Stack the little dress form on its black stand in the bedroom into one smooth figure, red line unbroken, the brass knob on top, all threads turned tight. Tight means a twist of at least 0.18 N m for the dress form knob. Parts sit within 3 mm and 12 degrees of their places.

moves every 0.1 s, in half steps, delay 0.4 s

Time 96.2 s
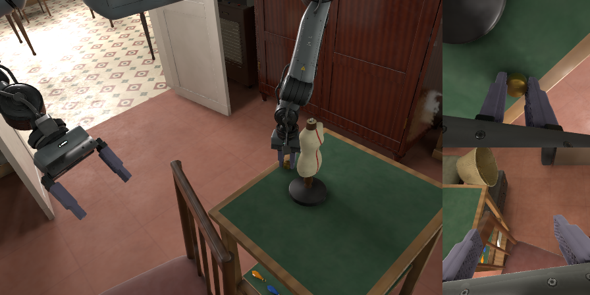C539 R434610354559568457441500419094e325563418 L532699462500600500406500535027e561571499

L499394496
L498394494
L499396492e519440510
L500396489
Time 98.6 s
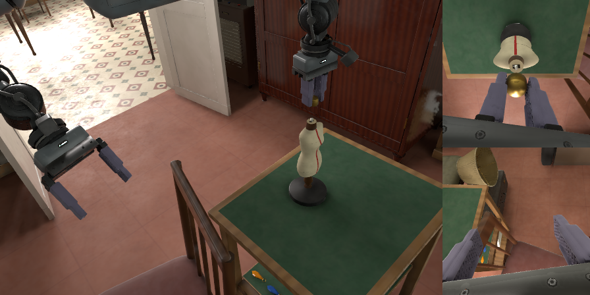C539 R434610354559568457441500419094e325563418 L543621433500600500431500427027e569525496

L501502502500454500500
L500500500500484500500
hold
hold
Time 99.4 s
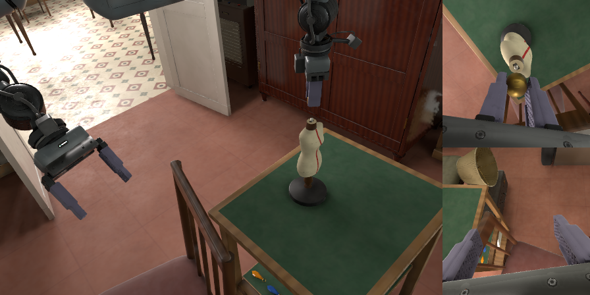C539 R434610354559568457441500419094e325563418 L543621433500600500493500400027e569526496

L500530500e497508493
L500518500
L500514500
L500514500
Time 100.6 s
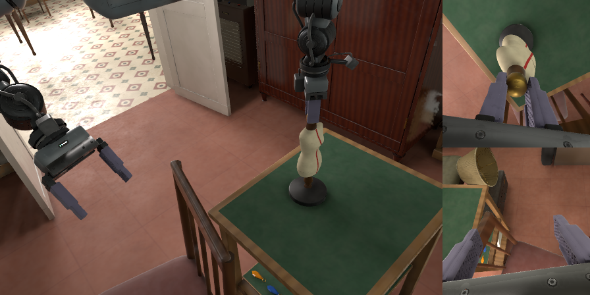C539 R434610354559568457441500419094e325563418 L543634433500600500490500401027e568531493

L499506498500604500500
L499506498500604500500
L499506498500604500500
L499506498500606500500
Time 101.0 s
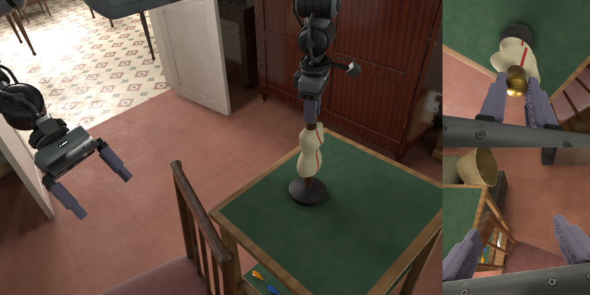C539 R434610354559568457441500419094e325563418 L543634433500600500436500423027e568528492

L499506498498606501500e496494495
L499506498498604501500
L499506498500604500500e499500498
L499506498500604500500e503506501
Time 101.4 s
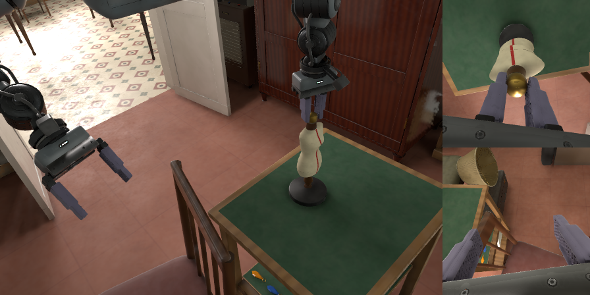C539 R434610354559568457441500419094e325563418 L543634433500600500400500492027e566524490

L499506498498606501500e500508500
L499506498500606500500e499506498
L499506498500604500500
L499506498500602500500
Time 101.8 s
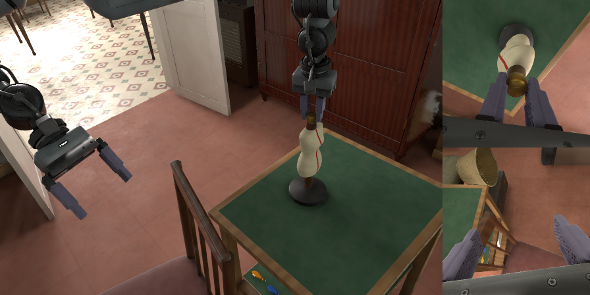C539 R434609354559568457441500419094e325563418 L544634433500600500424500565027e566523490

L499506498500594500500
L499506498500578500512
L499506498500546500500
L499506498500518500500
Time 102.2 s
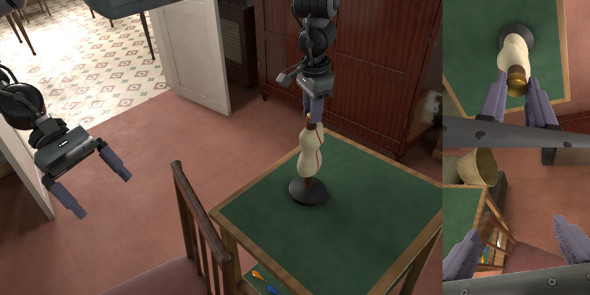C539 R434610354559568457441500419094e325563418 L544634433500600500493500600027e566522489

L499506498500504500500
hold
hold
hold
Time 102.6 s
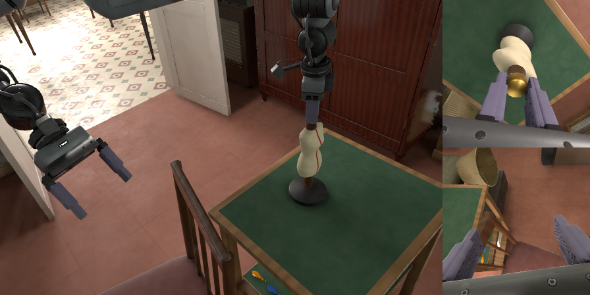C539 R434610354559568457441500419094e325563418 L543635432500600500531500595039e565520488

hold
L500500500500466500500
L500500500500432500500
L500500500500412500500e508514510
L500500500500400500500
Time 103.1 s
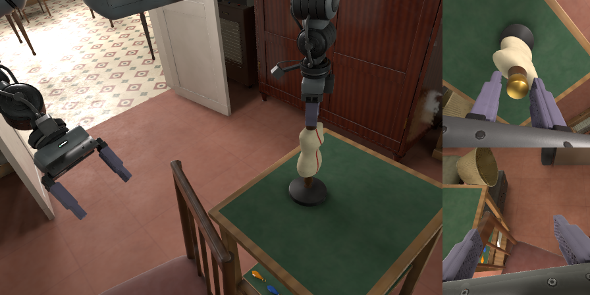C539 R434609354559568457441500419094e325563418 L543635433500600500530500595039e565520488

L500500500500396500500
L500500500500396500500
L500500500500396500500
L500500500500396500500e505512507
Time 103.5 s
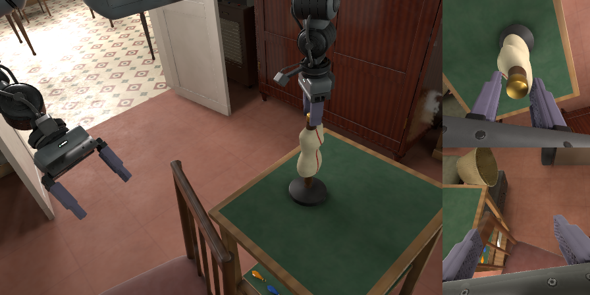C539 R434610354559568457441500419094e325563418 L543635433500600500458500591039e566524490

L500500500500396500500
L500498500500396500500
L500500500500396500500
L500500500500396500500
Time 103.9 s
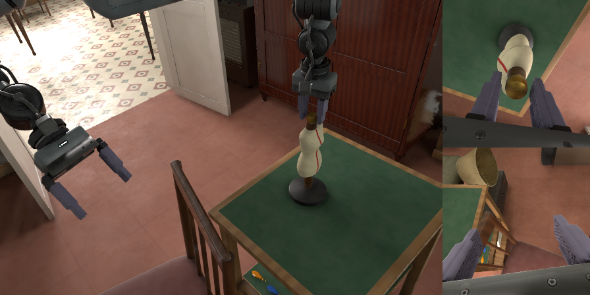C539 R434610354559568457441500419094e325563418 L543635433500600500409500542039e568529492

L500500500500396500500
L500500500500396500500e502512506
L500500500500396500500
L500500500500396500500
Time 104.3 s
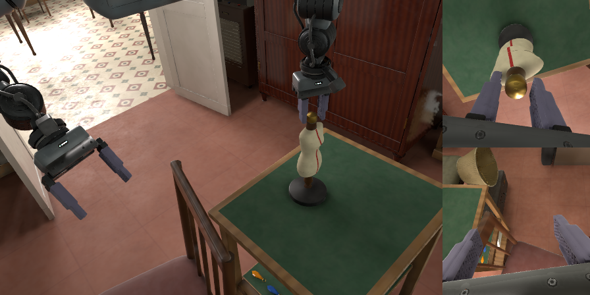C539 R434610354559568457441500419094e325563418 L543634433500600500411500455039e569533494

L500500500502396499500
L500500500502396499500
L500500500500396500500e500500500
L501500502500396500500e500492500
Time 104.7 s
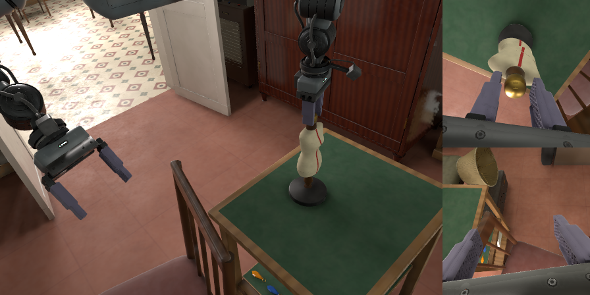C539 R434610354559568457441500419094e325563418 L543634433500600499461499408039e569537495

L500498500500396500500
L499500498500396500500e500502500
L500502500500396500500e500490494
L500498500500396500500
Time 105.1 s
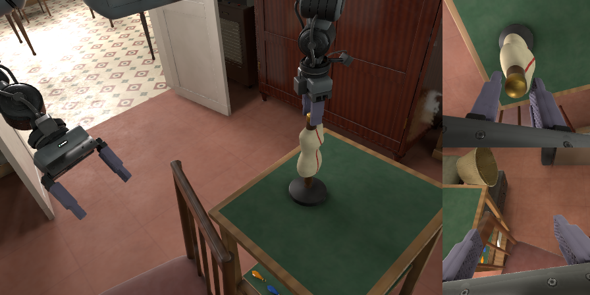C539 R434609354559568457441500419094e325563418 L543634433500600500539500408039e569538495

L500498500500396500500e500500500
L500500500500396500500e499494496
L500500500500396500500
L501500502500398500500
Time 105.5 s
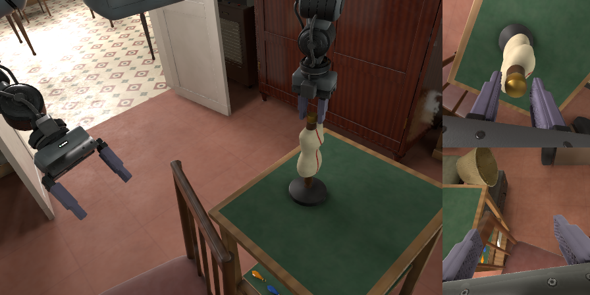C539 R434610354559568457441500419094e325564417 L543634433500600500593500464039e569538495

L500500500500408500500
L499500498500422500500
L500500500500454500500e500500500
hold
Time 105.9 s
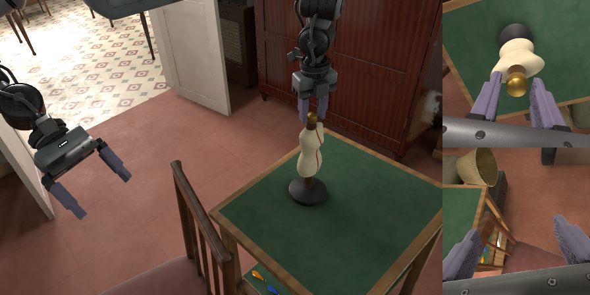C539 R434610354559568457441500419094e325563418 L543634433500600500587500549039e569540496

hold
L499500498500500500474
hold
hold
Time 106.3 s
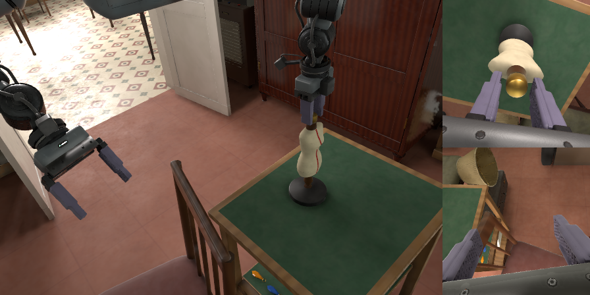C539 R434610354559568457441500419094e325563418 L544634433500600500570500572039e569541496

hold
hold
hold
hold
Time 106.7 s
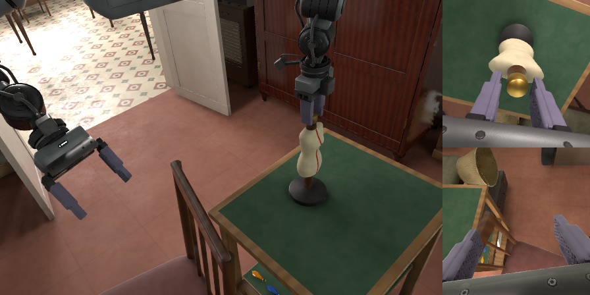C539 R434610354559568457441500419094e325563418 L543634433500600500569500572030e569541496

hold
L500500500500534500500
L500500500500570500500
L500500500500588500500
L500500500500598500500e500484494
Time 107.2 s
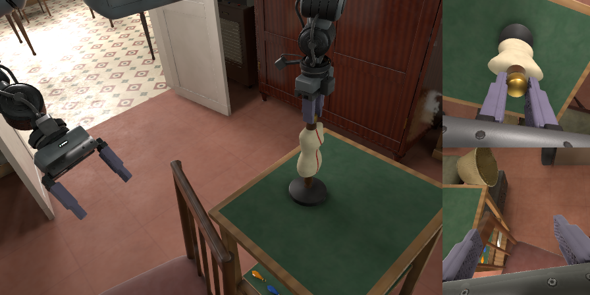C539 R434610354559568457441500419094e325563418 L544634433500600500572500569027e569541496

L500500500500604500500
L500500500500604500500
L500500500500604500500e498480494
L500500500500604500500
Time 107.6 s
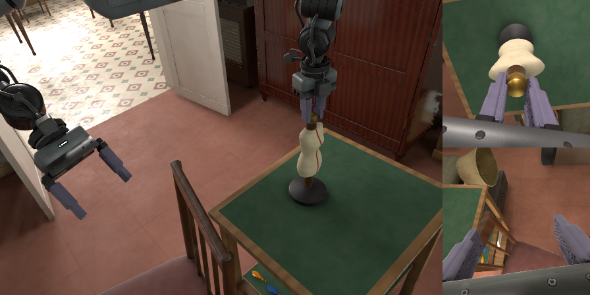C539 R434610354559568457441500419094e325564418 L543634433500600500599500516027e569538495

L500500500500604500500
L502500499500604500500
L502500499500604500500e495476491
L502500499500604500500
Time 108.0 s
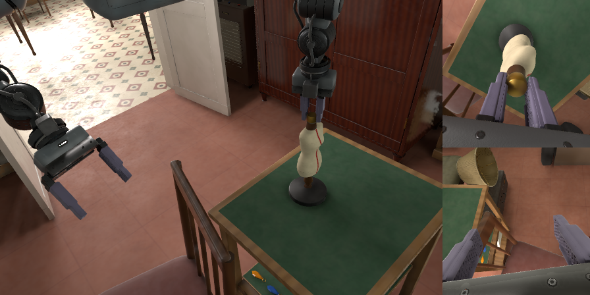C539 R434610354559568457441500419094e325563418 L543634433500600500574500433027e569534494

L502500499500604500500
L502500499500604500500
L501500497500604500500e494478490
L501500497500604500500
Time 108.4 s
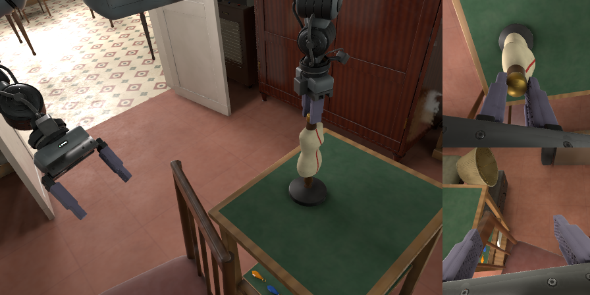C539 R434610354559568457441500419094e325563418 L543634433500600500513500401027e568530493

L501500497499604498500
L501500497499604498500
L501500497500604500500e495492493
L501500497500604500500
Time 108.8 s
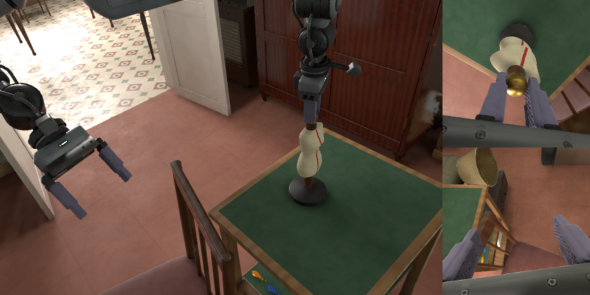C539 R434610354559568457441500419094e325563418 L543634433500600500438500422027e567526491

L501500497499604498500e499500498
L500500496500604500500
L500500496498604501500e500502500
L499500496498606501500e500504500
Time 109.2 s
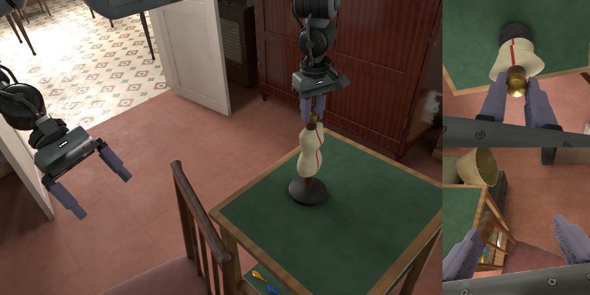C539 R434610354559568457441500419094e325563418 L543634433500600500400500490027e566523490

L499500496498606501500
L499500496498604501500e500502500
L499500496498604501500
L499500496498602501500
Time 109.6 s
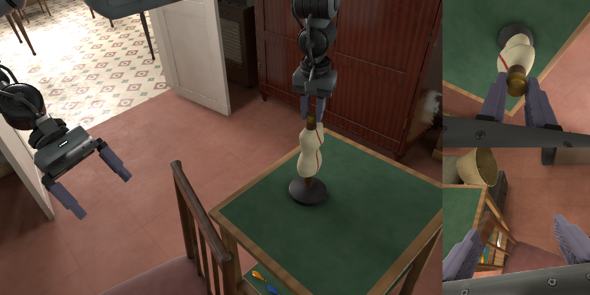C539 R434610354559568457441500419094e325563418 L544634433500600500431500572027e566524490

L499500498500594500500
L499500498500578500513
L497500499500546500500
hold
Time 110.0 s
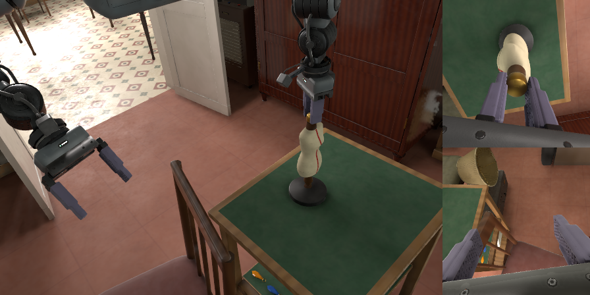C539 R434610354559568457441500419094e325563418 L544634433500600500494500600027e566522489

hold
hold
hold
L500500500500466500500
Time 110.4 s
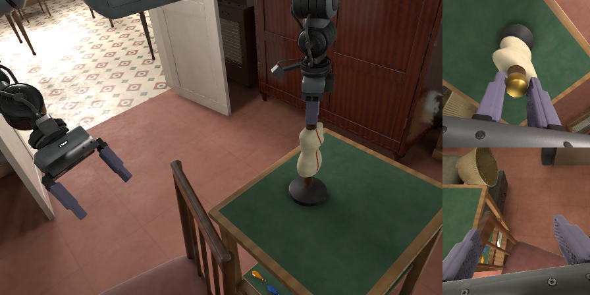C539 R434610354559568457441500419094e325563418 L543634433500600500531500595040e565520488

L500500500500432500500
L500502500500412500500
L502500499500400500500
L500500500500396500500
L500500500500396500500
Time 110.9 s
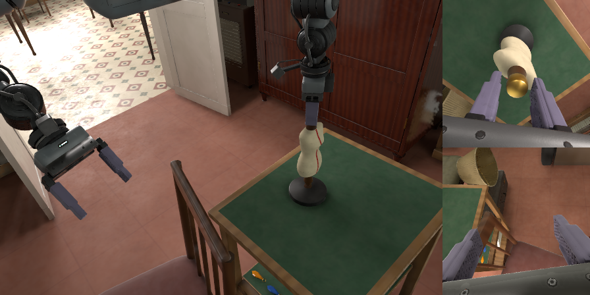C539 R434610354559568457441500419094e325563418 L543634433500600500505500600040e565522489

L500500500500396500500e505516509
L500500500500396500500
L500500500499396498500
L500500500500396500500
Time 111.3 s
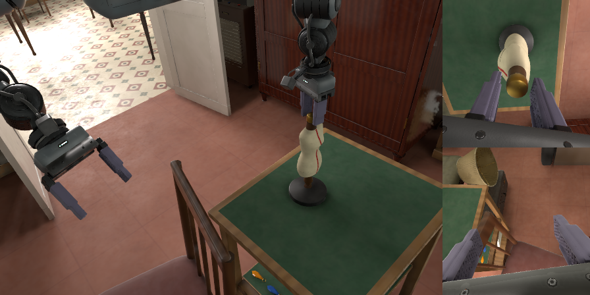C539 R434610354559568457441500419094e325563418 L543634433500600500433500575040e567527491

L500500500500396500500
L502500499500396500500e503516503
L500500500500396500500
L500500500500396500500
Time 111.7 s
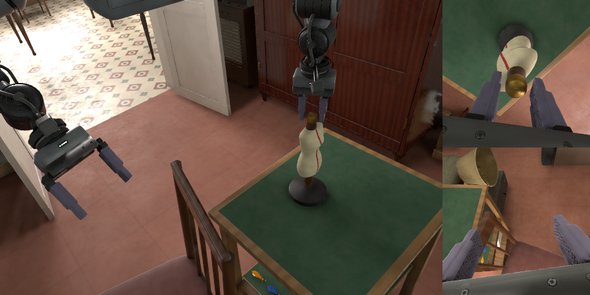C539 R434609354559568457441500419094e325563418 L543634433500600500400500504040e568531493

L500502500500396500500
L500500500500396500500e501512502
L500500500500396500500
L499500498500396500500
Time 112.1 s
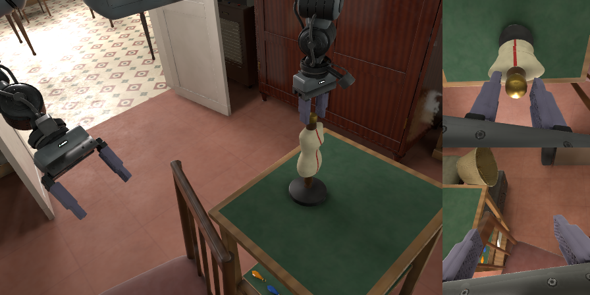C539 R434610354559568457441500419094e325563418 L544634433500600500428500431040e569535495

L500502500500396500500e500504500
L501500502500396500500e500492500
L500498500500396500500
L500500500500396500500e500504500
